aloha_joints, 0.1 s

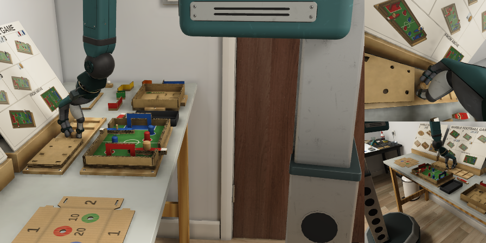R joints 21 78 95 -30 0, 563 -176 28, 0 0 -100, 93 -35 0, 22, tips 15 28 124, 24 65 125, 6 65 125. Torso joints 844. Base. Camera -64 850 463, 27 -90 -33, -96 -28 -2
[0.364, 1.356, 1.665, -0.527, -0.001, 0.23, 0.015, 0.028, 0.124, 0.024, 0.065, 0.125, 0.006, 0.065, 0.125, 0.844, 0.000, 0.000, 0.000]

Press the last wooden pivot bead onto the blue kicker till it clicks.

[0.364, 1.357, 1.660, -0.524, -0.002, 0.22, 0.015, 0.028, 0.124, 0.024, 0.065, 0.125, 0.006, 0.065, 0.125, 0.844, 0.000, 0.000, 0.000]
